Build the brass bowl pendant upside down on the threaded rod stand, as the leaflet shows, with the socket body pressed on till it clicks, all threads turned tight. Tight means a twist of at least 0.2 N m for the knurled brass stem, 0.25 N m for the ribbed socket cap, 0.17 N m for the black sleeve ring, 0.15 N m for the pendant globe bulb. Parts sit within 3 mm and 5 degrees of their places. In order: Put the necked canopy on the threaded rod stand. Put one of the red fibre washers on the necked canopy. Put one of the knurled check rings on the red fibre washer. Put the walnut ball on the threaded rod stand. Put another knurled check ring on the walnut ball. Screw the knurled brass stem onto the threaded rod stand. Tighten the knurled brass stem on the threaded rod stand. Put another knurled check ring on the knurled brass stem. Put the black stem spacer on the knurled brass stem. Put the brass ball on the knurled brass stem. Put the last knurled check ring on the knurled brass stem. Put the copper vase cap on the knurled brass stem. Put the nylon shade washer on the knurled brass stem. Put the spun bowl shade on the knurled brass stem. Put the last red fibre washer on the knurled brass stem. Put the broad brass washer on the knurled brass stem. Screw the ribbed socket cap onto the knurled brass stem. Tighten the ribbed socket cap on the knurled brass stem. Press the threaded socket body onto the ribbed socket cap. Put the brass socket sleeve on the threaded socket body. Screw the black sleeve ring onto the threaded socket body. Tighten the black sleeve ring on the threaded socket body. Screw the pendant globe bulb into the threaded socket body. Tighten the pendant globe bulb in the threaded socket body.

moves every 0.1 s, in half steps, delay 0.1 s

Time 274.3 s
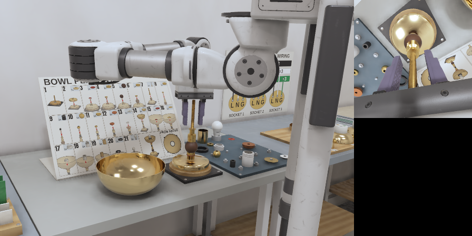C514 R516571519500600499403500477038e451519455

R501500502497458499500e502504504
R500502500487468495500
R500506500477486488500
R500506500472498487500
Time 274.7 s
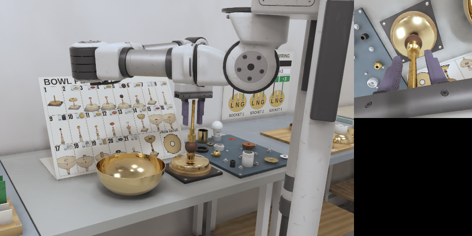C514 R516572519503600492410499457038e452520456

R499502498469502486500e507496525
R499500498469500486500e507480525
R500500500471500485500
R500506500471500485500e512486530
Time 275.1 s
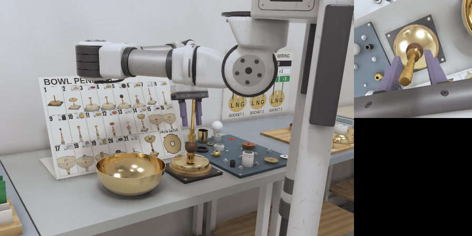C514 R516572519515594468410500456038e454519463

R500514500473500488500e512482530
R500524500483500492500e507492521
R500534500
R500536500
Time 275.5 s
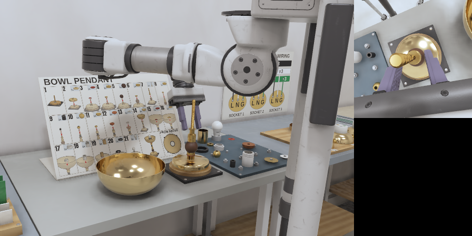C514 R516576519521587456410500456038e455517467

R500532500501500502462
R500524500
R500514500500500500500
hold
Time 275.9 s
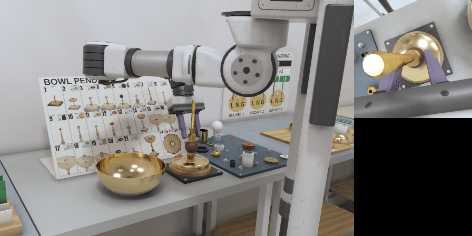C514 R516582519521587456410499456027e456521468

R500502500
hold
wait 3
R500502500500512500500
R500502500500522500500
